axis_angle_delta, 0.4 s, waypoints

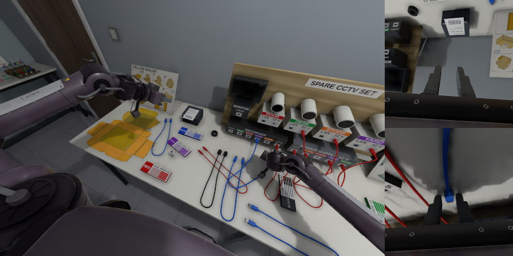R 638 -217 21, 61 -23 -76, 35 94 0, 24. L 553 353 313, 76 -21 -62, 26 97 0, 25. Base. Head 24 46. Camera 128 34 658, 63 28 -72, 41 -91 0

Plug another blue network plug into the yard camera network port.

right position: 0.1 0.1 -0.4; rotation: 0.31 -0.93 -0.19 0.2
left position: 0.1 0.0 0.0
base: 0.0 0.0 0.0
